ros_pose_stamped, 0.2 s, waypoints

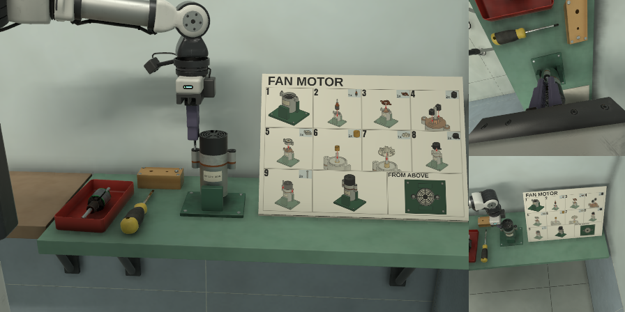R 697 -285 163, 0 0 -100, 100 -1 0, 8. Camera -285 -422 472, 94 5 -34, 6 -100 0
pose: {position: {x: 0.6968, y: -0.2851, z: 0.1625}, orientation: {x: -0.709, y: -0.705, z: 0.000, w: 0.001}}
gripper: {position: 0.0078}

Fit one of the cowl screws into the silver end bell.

pose: {position: {x: 0.6967, y: -0.2851, z: 0.1475}, orientation: {x: -0.710, y: -0.705, z: 0.000, w: 0.001}}
gripper: {position: 0.0054}
